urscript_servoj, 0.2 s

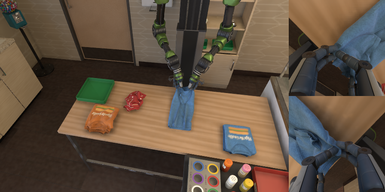R joints -28 -21 104 14 -43 162, 344 -53 68, 0 5 -100, -77 -64 -3, 0, tips 0 -4 140, 12 6 144, -12 9 144. L joints -26 -21 104 16 -44 159, 346 60 68, 0 -5 -100, 76 -65 3, 0, tips 0 5 140, 12 -7 144, -12 -7 144. Torso joints 788. Base. Camera 1499 -23 1190, -66 -18 -73, -21 98 -6
servoj([-0.4860, -0.3647, 1.8199, 0.2457, -0.7568, 2.8351]) # right
rq_move(255) # right
set_thumb([0.000, -0.004, 0.140]) # right
set_index([0.012, 0.006, 0.144]) # right
set_middle([-0.012, 0.009, 0.144]) # right
servoj([-0.4563, -0.3663, 1.8207, 0.2822, -0.7647, 2.7733]) # left
rq_move(255) # left
set_thumb([0.000, 0.005, 0.140]) # left
set_index([0.012, -0.007, 0.144]) # left
set_middle([-0.012, -0.007, 0.144]) # left
set_torso([0.788])
set_base([0.000, 0.000, 0.0000])

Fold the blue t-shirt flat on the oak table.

servoj([-0.4581, -0.3428, 1.8749, 0.2519, -0.8445, 2.8259]) # right
set_thumb([0.000, 0.013, 0.129]) # right
set_index([0.012, -0.009, 0.135]) # right
set_middle([-0.012, -0.010, 0.135]) # right
servoj([-0.4297, -0.3467, 1.8793, 0.2864, -0.8551, 2.7712]) # left
set_thumb([0.000, -0.015, 0.128]) # left
set_index([0.012, 0.011, 0.135]) # left
set_middle([-0.012, 0.010, 0.135]) # left
